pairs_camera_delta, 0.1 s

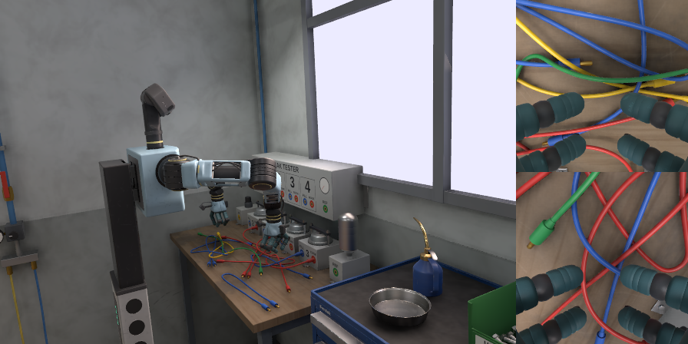R 72 329 1605, 7 98 16, 65 -17 74, 24, tips 19 -20 109, 19 20 109, -19 20 109, -19 -20 109. L -184 266 1906, 7 98 17, -43 -12 90, 23, tips 19 20 109, 19 -20 109, -19 -20 109, -19 20 109. Base. Camera 674, -7 -98 -17

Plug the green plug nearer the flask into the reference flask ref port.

R: position x=-19 y=+7 z=-6 rotation rx=+1.8 ry=+25.5 rz=+4.5 grip=-1 thumb thumb_x=+0 thumb_y=+0 thumb_z=+0 index index_x=+0 index_y=+1 index_z=+0 middle middle_x=+0 middle_y=+0 middle_z=+0 ring ring_x=+0 ring_y=+0 ring_z=+0 | L: position x=-2 y=-1 z=+2 rotation rx=-0.1 ry=-0.7 rz=+0.0 grip=+1 thumb thumb_x=+0 thumb_y=+0 thumb_z=+0 index index_x=+0 index_y=+0 index_z=+0 middle middle_x=+0 middle_y=+0 middle_z=+0 ring ring_x=+0 ring_y=+0 ring_z=+0 | base forward=+0 left=+0 turn_left=+0.0
